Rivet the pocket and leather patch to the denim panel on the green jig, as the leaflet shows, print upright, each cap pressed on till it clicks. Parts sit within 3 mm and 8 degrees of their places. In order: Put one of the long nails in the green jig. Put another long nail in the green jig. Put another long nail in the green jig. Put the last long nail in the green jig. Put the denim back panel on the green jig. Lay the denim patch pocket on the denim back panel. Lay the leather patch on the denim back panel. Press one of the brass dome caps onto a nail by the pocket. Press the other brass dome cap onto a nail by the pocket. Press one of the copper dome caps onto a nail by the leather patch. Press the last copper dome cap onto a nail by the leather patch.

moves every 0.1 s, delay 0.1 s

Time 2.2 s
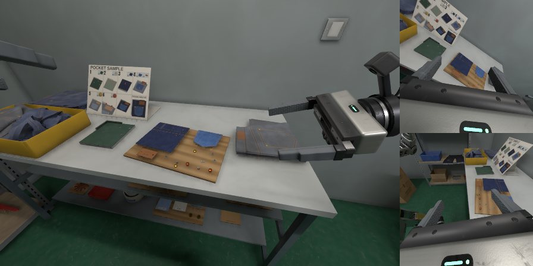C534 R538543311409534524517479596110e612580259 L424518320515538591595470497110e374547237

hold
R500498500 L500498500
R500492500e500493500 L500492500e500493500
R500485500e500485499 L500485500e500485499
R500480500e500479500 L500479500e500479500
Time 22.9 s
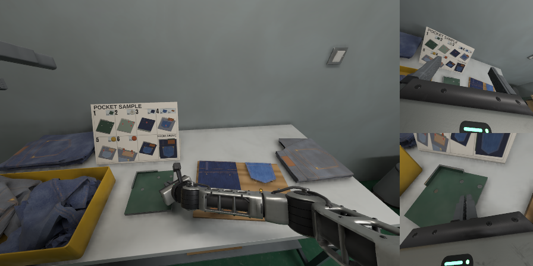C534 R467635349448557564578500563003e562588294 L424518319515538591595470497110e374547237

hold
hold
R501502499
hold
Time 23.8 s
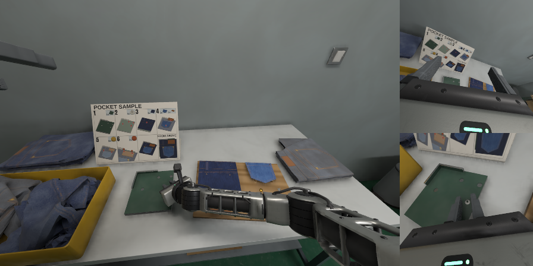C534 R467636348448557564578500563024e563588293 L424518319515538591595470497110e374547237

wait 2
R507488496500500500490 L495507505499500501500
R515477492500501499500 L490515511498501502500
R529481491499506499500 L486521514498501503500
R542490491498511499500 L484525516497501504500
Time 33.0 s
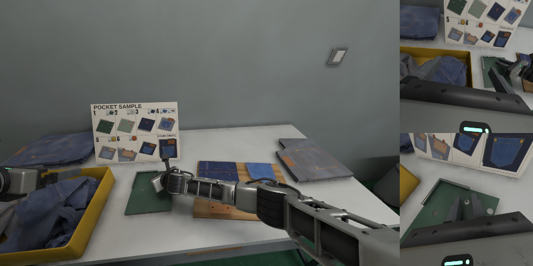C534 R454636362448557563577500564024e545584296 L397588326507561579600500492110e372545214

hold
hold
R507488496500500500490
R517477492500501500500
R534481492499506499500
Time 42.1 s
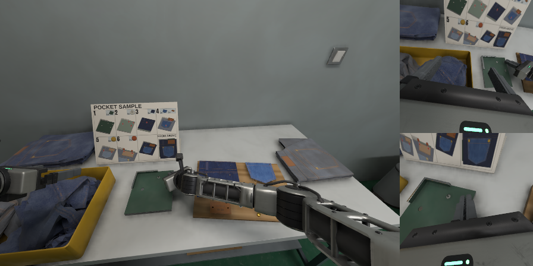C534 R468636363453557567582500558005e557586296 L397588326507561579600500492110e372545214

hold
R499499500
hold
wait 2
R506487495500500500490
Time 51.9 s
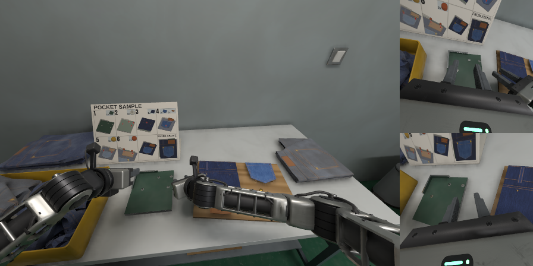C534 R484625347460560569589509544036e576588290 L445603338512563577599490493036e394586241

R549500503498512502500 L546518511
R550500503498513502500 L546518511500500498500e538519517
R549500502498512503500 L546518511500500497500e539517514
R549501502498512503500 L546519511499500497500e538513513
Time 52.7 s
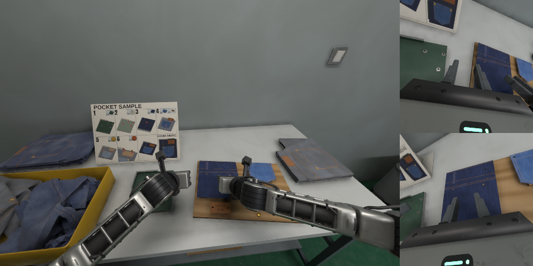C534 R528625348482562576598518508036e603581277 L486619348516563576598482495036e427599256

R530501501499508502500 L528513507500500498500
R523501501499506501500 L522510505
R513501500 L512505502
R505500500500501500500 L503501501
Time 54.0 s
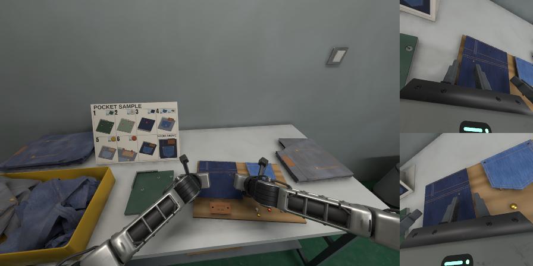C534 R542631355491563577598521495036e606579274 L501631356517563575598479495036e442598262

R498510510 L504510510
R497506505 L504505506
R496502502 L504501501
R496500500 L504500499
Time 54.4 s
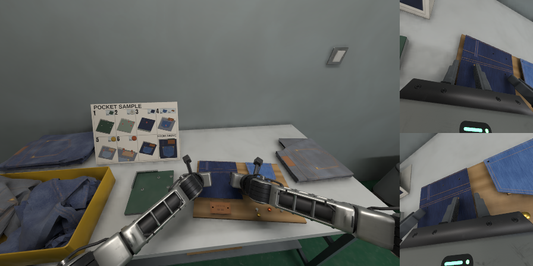C534 R541635359491563577598521495036e602581276 L503636361517563575598479495036e446596265

R496500500 L504500499
hold
hold
R493488498 L498489497500500499500
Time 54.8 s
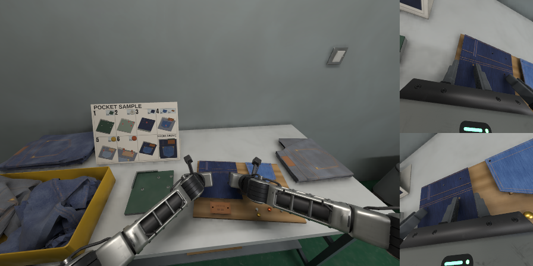C534 R540635360492563577598520494036e602582277 L504636361517563576598480495036e447596265

R487478494 L491479494e489504495
R475483489500498501500 L480483487500499499500
R464494485500497501500 L468494481500498499500
R458499483501496501500 L463500479500498499500
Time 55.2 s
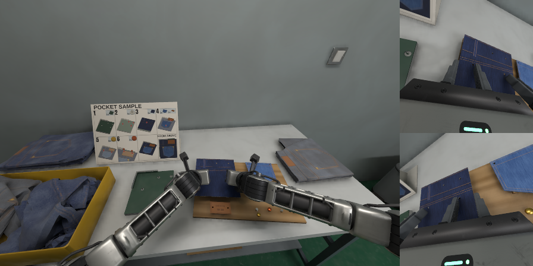C534 R535629357491563577598520495036e601582278 L498630358516563576598480496036e442598263

R457499482501496501500 L462500479500498499500
R458500481500497501500 L463500479500497499500
R458500481500497501500 L463500479
R458501481500497501500 L463501479500498500500
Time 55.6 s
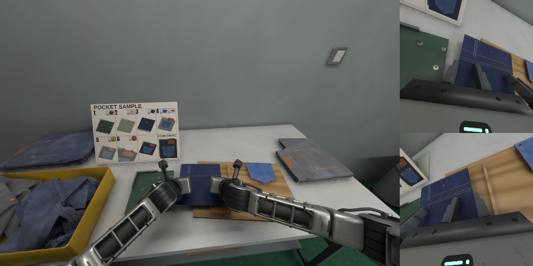C534 R518629350488563577598520499036e591588280 L481630349513563576598479501037e427601253

R458501481500497500500 L463501478500498500500e472500473
R458500481500496500500 L463500478500498499500
R458500481500496501500 L463500479500498499500
R458500481500497501500 L463500479500498499500
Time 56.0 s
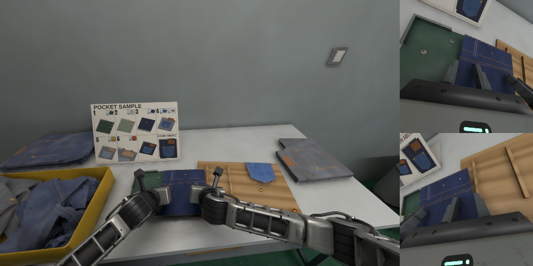C534 R501630342485563576598520503036e579594281 L464630340510563577598480504037e413601242

R458500482500497501500 L463500479500498499500
R460500482500497501500 L465500480500498499500
R464500484500497501500 L469500482500498499500
R469499486500497501500 L475500485501498500500
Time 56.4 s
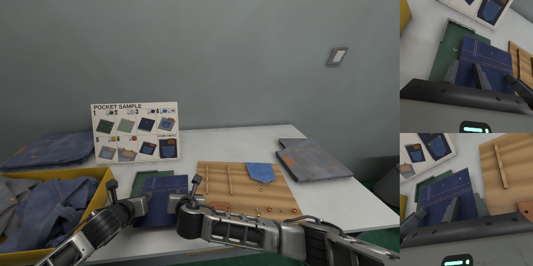C534 R484630334482563576598520507036e565598281 L447631331507563577598480508037e401595231

R476499489 L481500488e489492483
R485499493 L491499494500500499500
L499500498
hold
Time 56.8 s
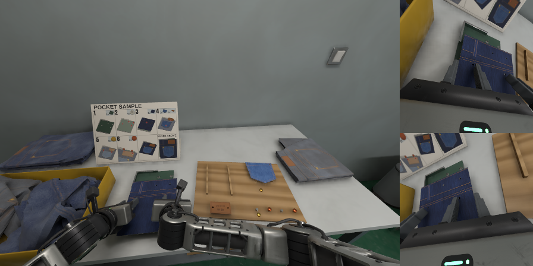C534 R475630330481563576598520509036e557599280 L438631326505563577597480510037e395591224

hold
R496500513 L501500513
R495500527 L500500527
R494501532 L499500533
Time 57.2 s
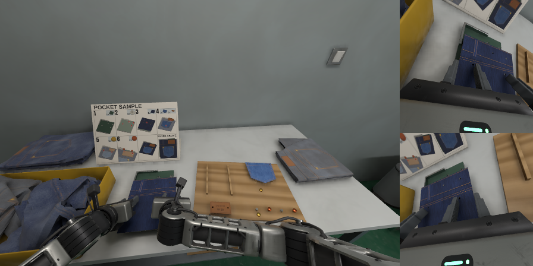C534 R474630334481562576598520509036e556599281 L438631330505563577597480511037e395592226

R495501529 L500501529
R496504520 L501504520
R496506511 L501507512
R497506504 L502507505
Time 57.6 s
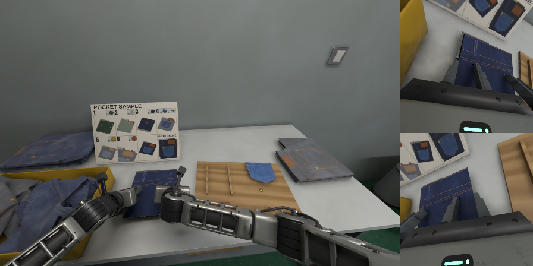C534 R473632345481563575598520509036e554596285 L437633340505563577597480510036e398592235

R497504501 L502504501
R498504499500499501500 L503503500
R498503499 L503503500
R500502499 L502502500
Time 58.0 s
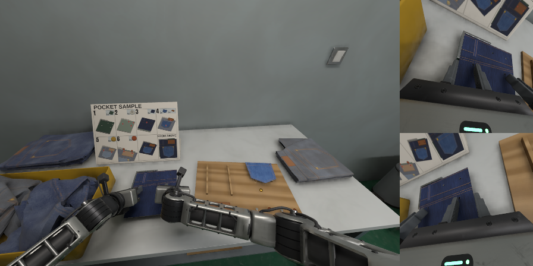C534 R473634345480562576598520509036e553596285 L436635341505563577597480510037e399593236

R501501499 L500501500
R503500500 L498500499
R504500500 L496500499
hold
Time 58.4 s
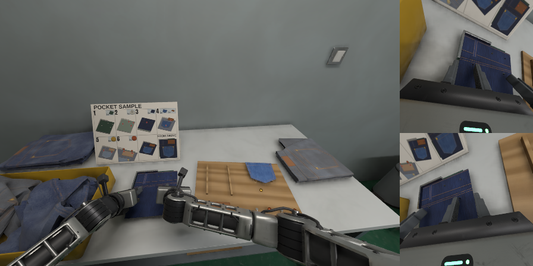C534 R474635345479562575597521510036e554596285 L436635341506563577597479510036e399593235

hold
hold
R505488498499500500540 L500496499
R511478496498502500540 L500492498
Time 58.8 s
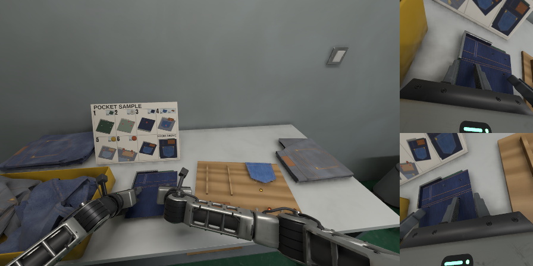C534 R474634345479563575597521510036e555596285 L435635341506563577597479510036e398592235

R521482501496507500540 L500490497
R531492506493512500538 L500490497
R537496509491514501500 L499489497
R540497509490515501500 L498487497500501501500
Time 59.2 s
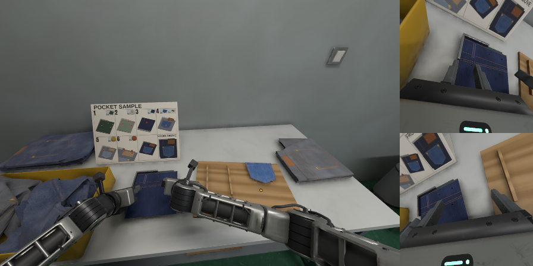C534 R485627346488568572598522496110e560595286 L435631340506563577597479510036e397591235

R541496509490515500500 L497486498500502502500e494494498
R541496510491514500500 L496486499501504502500e493493498
R541496510491514500500 L494487498501505503500
R541497509490515500500 L494486498500504503500
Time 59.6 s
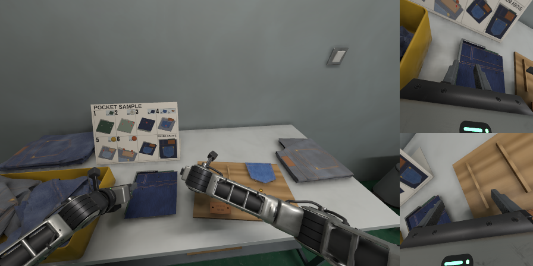C534 R503626350502578562594520471110e566594287 L434625339507563578598482506036e394588234

R540497509491515501500 L494485499500504503500
R540498509491514501500 L493484499500505503500
R541498509490514500500 L493485499500505503500
R540498509491514500500 L493485499501504503500
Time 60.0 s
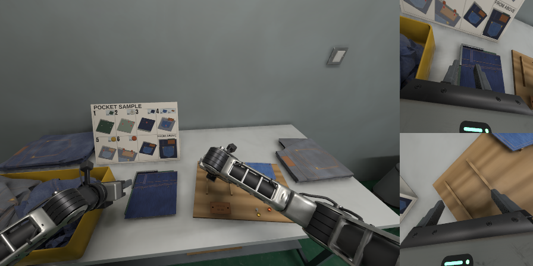C534 R521625354513587548585515449110e572591288 L431618338510563577599487499036e389583234

R539499508492514502500 L493486498501504502500
R539500508492515504500 L494486498501505502500
R539500509493515506500e510497499 L494487499501505503500
R538500509494514506500 L493488499500504503500
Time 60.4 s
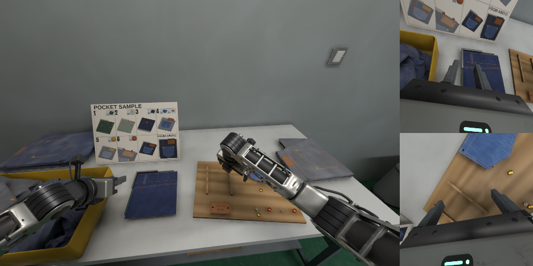C534 R539624358518593533570511430110e577588289 L428612337512562577599490492036e384577233

R538501508493514506500 L494488499500504503500
R538500509493514507500 L495489499501504502500
R537500509494514507500 L494490499501504502500
R538500509494514506500 L494491499501504502500
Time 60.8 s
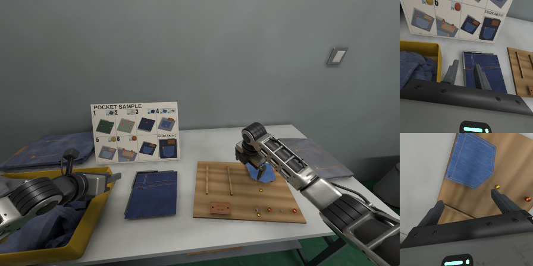C534 R555625362514597520552510415110e582586289 L425607337515562577599495485036e381571232

R537501510494514506500 L495491499501503502500
R537501510494515506500 L496492499501503502500
R536501509494514506500 L497493499500503502500
R534501508494513506500 L496493499500502502500
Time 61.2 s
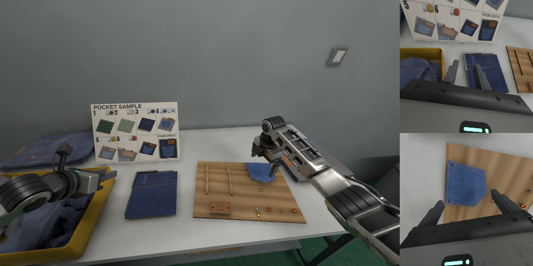C534 R572625366507599508531505405110e585581291 L423603336517562577598498480036e379567231

R530501508495512505500 L496494499501502501500
R524500506496509504500 L497496500501502501500
R513500503498505502500 L498498500
hold
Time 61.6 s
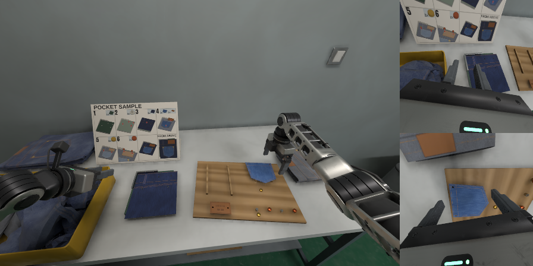C534 R584625368500600500516500401110e585575296 L422600336518561577597500478036e377565230

hold
hold
hold
R501511500
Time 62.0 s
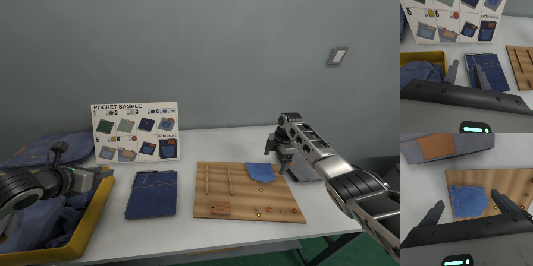C534 R584625369500600500515500401110e585574297 L422600336518561577597500478036e377564230

R501521500
R501524500
R500521500
R500517500
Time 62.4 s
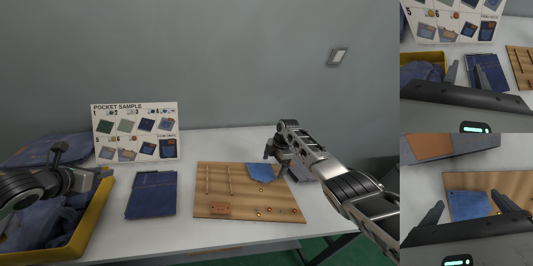C534 R584634369500600500515500401110e583575297 L422600336518561577597500478036e377564230

R500512500
R500506500
hold
hold
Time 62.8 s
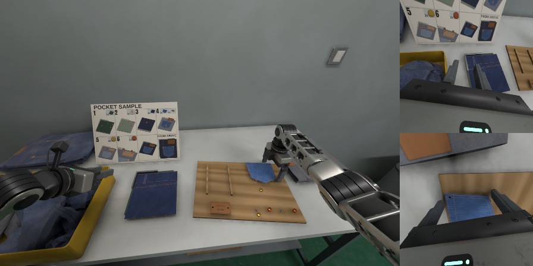C534 R584638369500600500515500401110e582576297 L422600336518561577597500478036e377564230

hold
R500500500500500500486
hold
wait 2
R498492499
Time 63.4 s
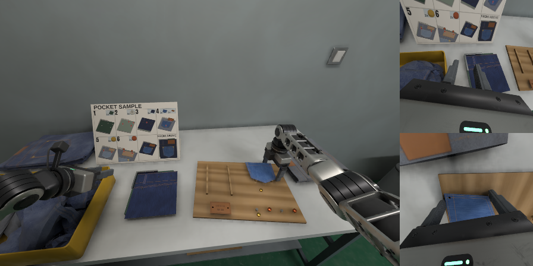C534 R584638369500600500515500401099e582576297 L422600336518561577597500478036e377564230

R495477498
R483474495500499500500
R465483489
R453493485500498501500 L500500500
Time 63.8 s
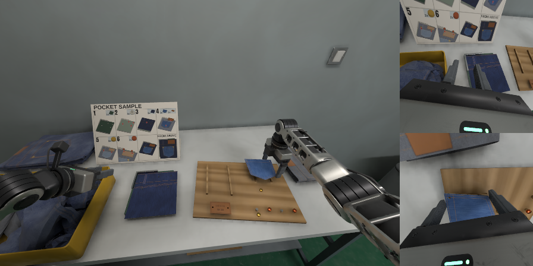C534 R581631368500600500516500401099e584577295 L422600336518561577597500478036e377564230

R450496484500498501500
R449497484499498500500
R449498484499498500500
R449499483500498500500
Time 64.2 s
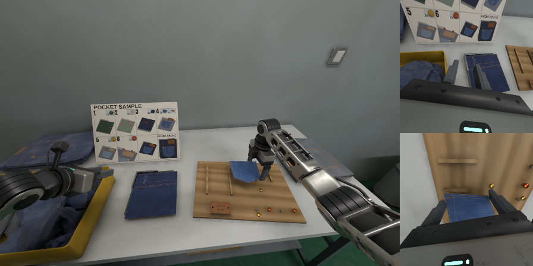C534 R559628361500600500519500402099e579584292 L422600336518561577597500478036e377564230

R449499484500498500500
R449500484499498501500
R449501484499498501500
R450502484500498500500e470508498
